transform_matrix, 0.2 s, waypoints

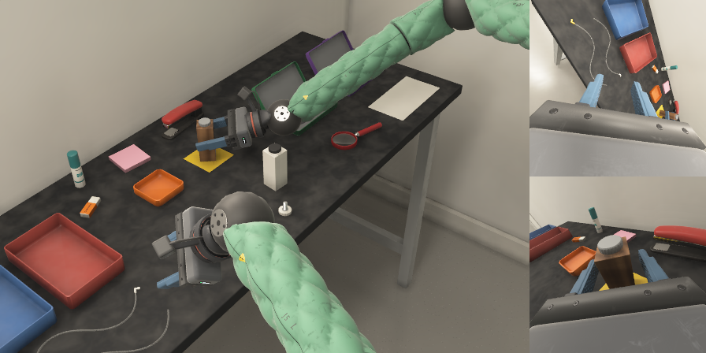R 875 -680 62, 98 -3 -21, -4 -100 0, 70. L 931 -96 230, 60 -37 -71, 2 -88 47, 50. Camera 823 632 986, -6 -77 -63, -99 10 -3
right matrix: 0.210 -0.035 0.977 0.875 -0.010 -0.999 -0.034 -0.680 0.978 -0.002 -0.210 0.062; gripper: 0.070
left matrix: 0.797 0.015 0.604 0.931 0.295 -0.882 -0.366 -0.096 0.527 0.470 -0.708 0.230; gripper: 0.050

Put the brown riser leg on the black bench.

right matrix: 0.209 -0.036 0.977 0.866 -0.009 -0.999 -0.034 -0.680 0.978 -0.001 -0.209 0.065
left matrix: 0.797 0.015 0.604 0.932 0.295 -0.882 -0.367 -0.096 0.528 0.470 -0.708 0.230
